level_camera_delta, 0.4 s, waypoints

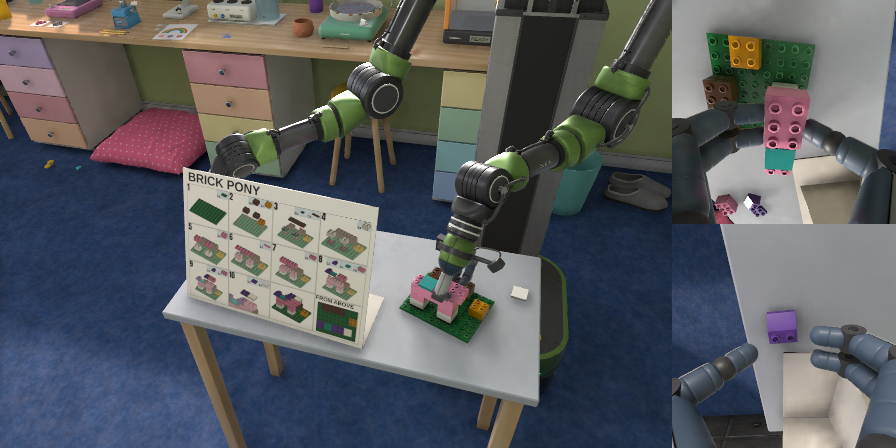R -310 801 938, 0 100 0, 96 0 -28, 43, tips 0 -31 129, 12 29 131, -12 30 131. L 191 764 678, -1 100 1, -60 0 -80, 27, tips 0 22 129, 12 -21 130, -12 -22 130. Base. Camera 848, -3 65 76, 100 5 0

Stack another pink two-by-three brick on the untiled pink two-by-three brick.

R500500500500500500499t500500500i500499500m500500500 L500505500500500500485t500494498i500506498m500504499 B500500500
